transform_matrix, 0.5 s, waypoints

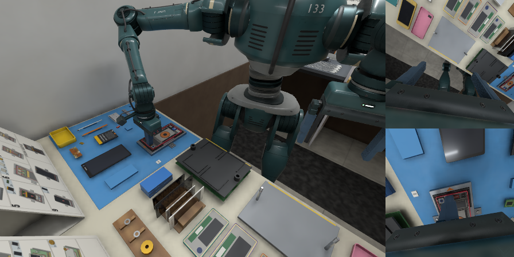R 325 -357 29, 0 0 -100, -35 -94 0, 0. L 384 159 273, 0 0 -100, 0 -100 0, 110. Base. Camera 763 -1 532, -73 -29 -62, -40 92 3
right matrix: 0.937 -0.349 0.001 0.325 -0.349 -0.937 -0.004 -0.357 0.002 0.003 -1.000 0.029; gripper: 0.000
left matrix: 1.000 0.000 0.003 0.384 0.000 -1.000 -0.002 0.159 0.003 0.002 -1.000 0.273; gripper: 0.110
base: 0.000 0.000 0.000

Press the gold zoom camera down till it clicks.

right matrix: 0.937 -0.349 0.000 0.324 -0.349 -0.937 -0.003 -0.358 0.001 0.003 -1.000 0.030
left matrix: 1.000 0.000 0.000 0.386 0.000 -1.000 0.000 0.157 0.000 0.000 -1.000 0.272
